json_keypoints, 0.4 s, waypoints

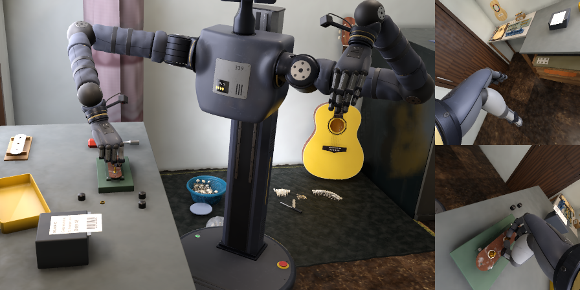R 470 -207 38, 0 0 -100, 41 91 0, 2, tips 18 34 106, 18 57 108, 7 45 62, -10 42 56, -22 41 51. L 374 410 346, 0 0 -100, -100 0 0, 96, tips 15 12 123, 21 -106 124, 4 -106 125, -13 -107 122, -28 -104 102. Camera 1607 669 740, -83 -39 -40, -45 89 6
{"right": {"points": [470.9, -206.8, 158.0, 466.0, -216.6, 38.0, 474.9, -196.6, 38.0], "thumb": [17.5, 34.2, 106.2], "index": [18.5, 57.1, 107.6], "middle": [6.7, 44.9, 62.5], "ring": [-10.4, 42.1, 56.3], "little": [-21.8, 41.1, 51.0]}, "left": {"points": [374.4, 409.8, 466.0, 316.3, 409.8, 346.0, 432.3, 409.7, 345.9], "thumb": [15.0, 12.0, 123.1], "index": [21.1, -105.7, 124.2], "middle": [4.0, -106.2, 125.3], "ring": [-12.6, -106.9, 121.5], "little": [-28.2, -104.4, 102.2]}}

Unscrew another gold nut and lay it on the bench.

{"right": {"points": [468.6, -204.9, 157.0, 471.0, -215.5, 37.1, 465.8, -196.2, 36.9], "thumb": [18.5, 40.0, 103.1], "index": [19.5, 52.0, 104.6], "middle": [6.7, 45.0, 62.5], "ring": [-10.6, 42.3, 56.2], "little": [-21.1, 40.3, 51.4]}, "left": {"points": [374.3, 410.3, 465.7, 316.2, 410.2, 345.7, 432.2, 410.4, 345.7]}}
